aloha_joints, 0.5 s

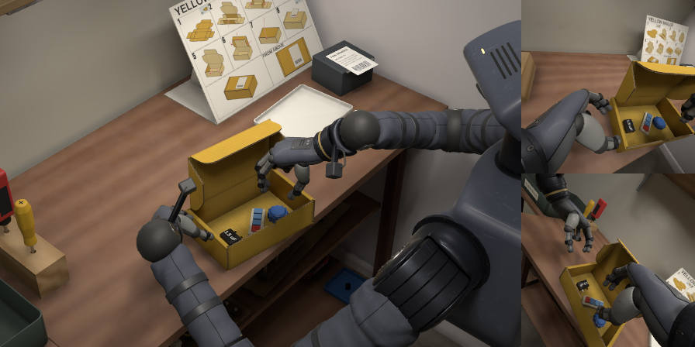R joints 52 24 -60 122 24 -86 50, 502 4 147, 20 9 -97, 89 40 22, 38, tips 15 20 124, 24 74 126, 7 73 125, -10 40 66, -22 39 59. L joints 27 26 -8 96 63 -77 29, 575 161 109, -15 -72 -68, -99 10 11, 50, tips 15 -14 125, 23 -79 125, 6 -80 125, -10 -40 66, -21 -39 59. Torso joints 665. Base. Camera -269 970 1227, 49 -58 -64, -76 -65 1
[0.475, 0.448, -0.139, 1.677, 1.105, -1.348, 0.514, 0.52, 0.015, -0.014, 0.125, 0.023, -0.079, 0.125, 0.006, -0.080, 0.125, -0.010, -0.040, 0.066, -0.021, -0.039, 0.059, 0.908, 0.425, -1.044, 2.129, 0.419, -1.498, 0.867, 0.40, 0.015, 0.020, 0.124, 0.024, 0.074, 0.126, 0.007, 0.073, 0.125, -0.010, 0.040, 0.066, -0.022, 0.039, 0.059, 0.665, 0.000, 0.000, 0.000]

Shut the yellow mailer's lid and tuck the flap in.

[0.451, 0.435, -0.123, 1.683, 1.106, -1.332, 0.553, 0.53, 0.016, -0.014, 0.125, 0.023, -0.080, 0.125, 0.006, -0.080, 0.125, -0.010, -0.040, 0.066, -0.021, -0.039, 0.059, 0.905, 0.421, -1.046, 2.155, 0.390, -1.525, 0.892, 0.40, 0.015, 0.020, 0.124, 0.024, 0.074, 0.126, 0.007, 0.073, 0.125, -0.010, 0.040, 0.065, -0.021, 0.039, 0.058, 0.665, 0.000, 0.000, 0.000]
